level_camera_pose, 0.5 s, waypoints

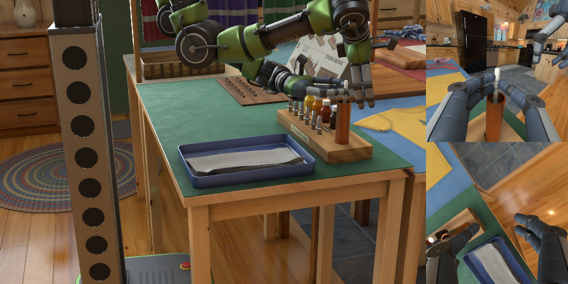R 342 372 1229, 22 98 2, -25 7 -97, 59, tips 0 -39 145, 12 37 146, -12 38 146. L 325 405 1392, 89 1 -45, -45 2 -89, 3, tips 0 10 146, 12 -11 146, -12 -10 147. Base. Camera 1389, -1 36 93, 100 3 0
R586593557522598502475507403059t500500500i500500500m500500500 L581601598589501455455502411003t500500500i500500500m500500500 B500500500

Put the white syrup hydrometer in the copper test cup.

R586593557522598501475507403059 L581602598589501455455502411000t500483493i500514493m500516493
